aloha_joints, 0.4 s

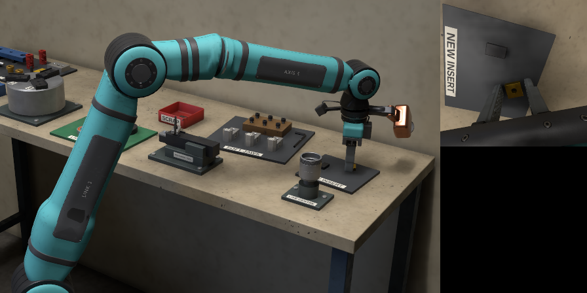R joints 4 19 84 0 77 28, 840 -59 882, 0 0 -100, 54 84 0, 37. Base. Camera -114 -1484 1679, 35 84 -41, 93 -38 2
[0.076, 0.326, 1.471, -0.001, 1.341, 0.492, 0.33, 0.000, 0.000, 0.000]

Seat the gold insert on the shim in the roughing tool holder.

[0.077, 0.326, 1.471, 0.000, 1.342, 0.491, 0.00, 0.000, 0.000, 0.000]
